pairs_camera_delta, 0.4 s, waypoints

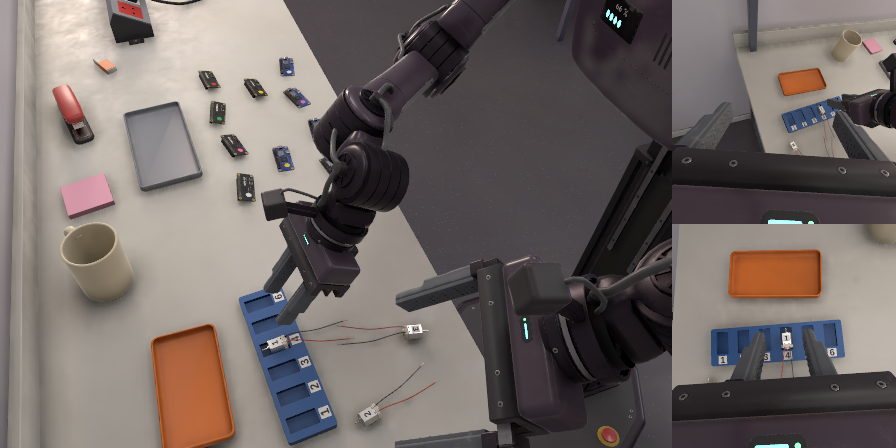R -69 96 733, -51 70 50, -38 -70 60, 40. L 62 115 460, -75 33 58, 6 -83 55, 110. Camera 736, -1 -65 -76

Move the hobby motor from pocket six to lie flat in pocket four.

done
